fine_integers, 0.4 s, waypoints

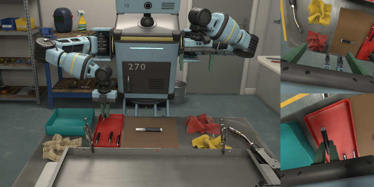R 357 -194 59, 0 0 -100, 9 100 0, 12. L 450 210 329, 0 0 -100, 0 -100 0, 110. Base. Camera 1607 13 659, -93 -3 -36, -3 100 1
35729,-19379,5936,1430,31343,2,1163,44955,21033,32901,-31368,-13,-26,11000,0,0,0

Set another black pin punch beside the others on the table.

36690,-12488,6184,8355,30231,56,0,44952,21032,32905,-31372,-11,-28,11000,-13,-8,0
